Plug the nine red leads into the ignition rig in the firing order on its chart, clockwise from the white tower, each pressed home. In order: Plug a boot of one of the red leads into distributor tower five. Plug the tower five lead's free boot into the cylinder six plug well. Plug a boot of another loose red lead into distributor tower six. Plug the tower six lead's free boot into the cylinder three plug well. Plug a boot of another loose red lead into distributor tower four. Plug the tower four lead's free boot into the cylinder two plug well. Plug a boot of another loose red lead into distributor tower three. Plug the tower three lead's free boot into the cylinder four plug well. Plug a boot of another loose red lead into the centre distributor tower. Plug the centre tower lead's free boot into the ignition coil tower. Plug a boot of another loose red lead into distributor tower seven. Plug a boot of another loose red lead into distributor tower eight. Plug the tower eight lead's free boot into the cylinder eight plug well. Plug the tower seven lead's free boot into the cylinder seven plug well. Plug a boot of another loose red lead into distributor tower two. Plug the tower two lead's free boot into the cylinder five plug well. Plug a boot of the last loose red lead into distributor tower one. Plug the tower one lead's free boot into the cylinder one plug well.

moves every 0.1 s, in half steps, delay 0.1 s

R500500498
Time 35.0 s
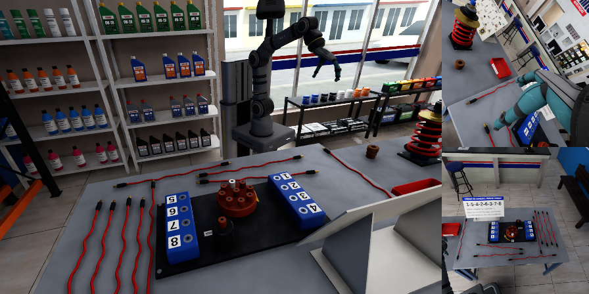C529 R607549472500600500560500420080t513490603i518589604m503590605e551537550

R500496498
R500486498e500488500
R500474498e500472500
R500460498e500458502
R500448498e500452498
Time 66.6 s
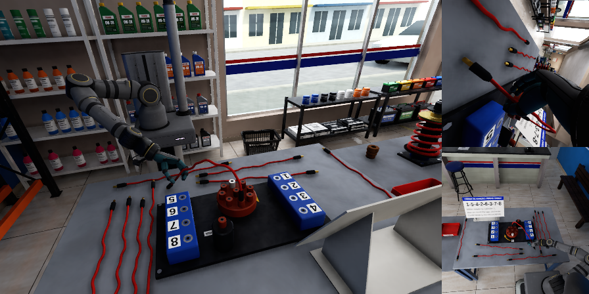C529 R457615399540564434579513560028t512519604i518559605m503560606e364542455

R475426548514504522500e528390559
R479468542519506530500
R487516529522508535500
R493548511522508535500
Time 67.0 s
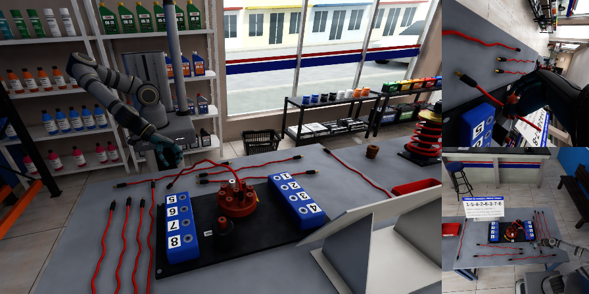C529 R452603407530573438578518559028t512519604i518559605m503560606e368524464

R494554499520508534500
R494548495517506530500
R496538496512506523500
R496524498506504515500
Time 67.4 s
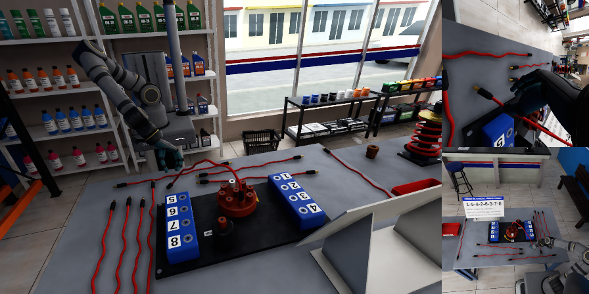C529 R450612409510585448576527559028t512519604i518559605m503560606e382516458

R498510498503502506500
hold
R500500500
hold
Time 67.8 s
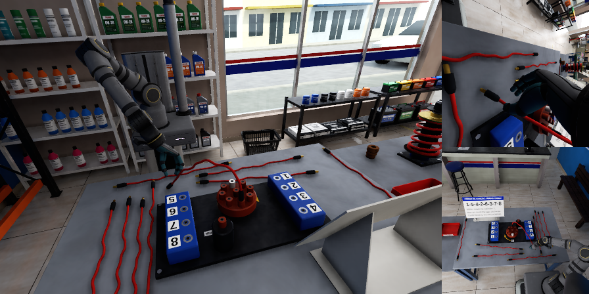C529 R450615409504587450575530558028t512519604i518559605m503560606e386515455

R500500500
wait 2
R492518501502498500500
R486536502
R482550500502498502500
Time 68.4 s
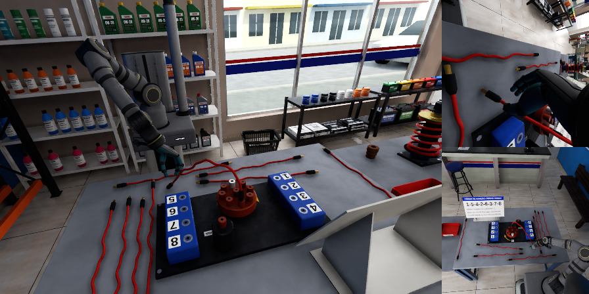C529 R449617409504587451575530559028t512519604i518559605m503560606e386516455

R484550496
R491544493
R495534491502500500500
R497520492
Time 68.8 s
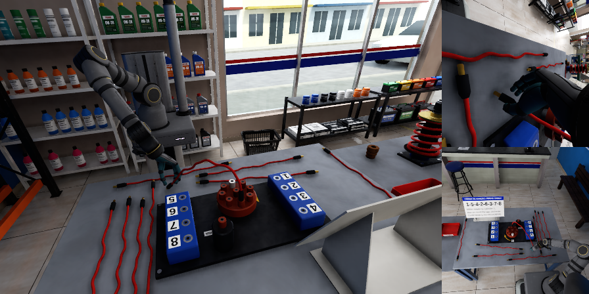C529 R447626408504587452574530560028t512519604i518559605m503560606e385521450

hold
hold
hold
Rt500504500i500495500m500494500
hold
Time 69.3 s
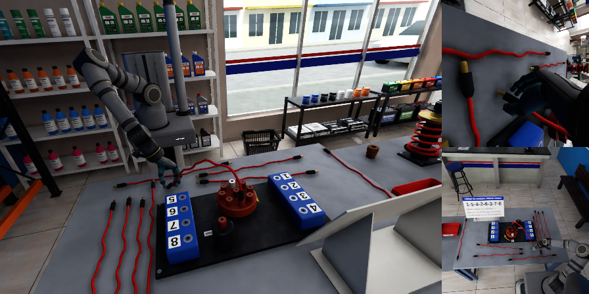C529 R446628408504588452574530560027t512519604i518559605m503560606e385523448

Rt500504500i500495500m500494500
Rt500504500i500495500m500494499
Ri500495500m500494500
Rt500503500i500495500m500495500
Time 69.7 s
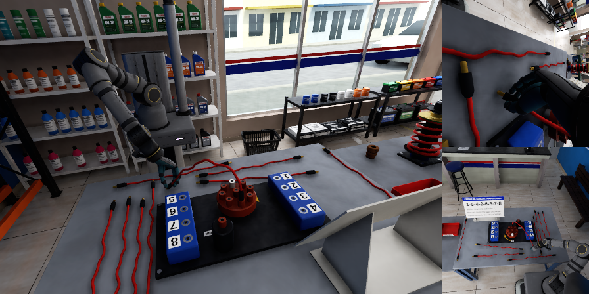C529 R446628408504588452574530560015t513524604i518553605m503551605e385523448

Rt500499500i500495500m501500500
Rt500501500i500498500m500499499
Rt501509498i499495498m500496498
Rt502518494i499491496m500493497
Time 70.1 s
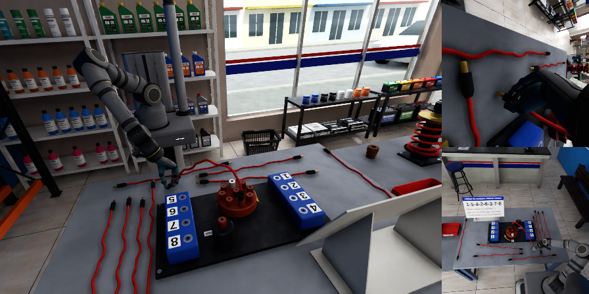C529 R446628408504588452574530560013t512523605i518549606m503550605e385523448

Rt502523492i499488495m501492497
hold
Ri499487495m500492497
hold
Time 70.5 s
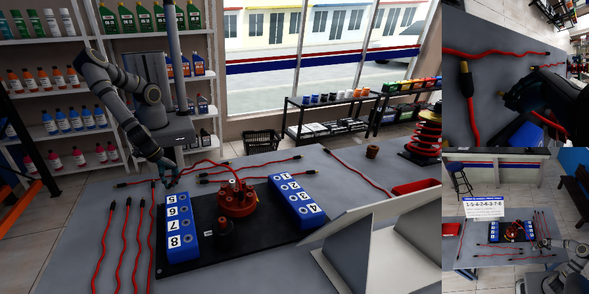C529 R446628408504588452574530560010t513526604i517549605m504549605e385523448

hold
hold
R500474498498502498500
R500446498494504495500
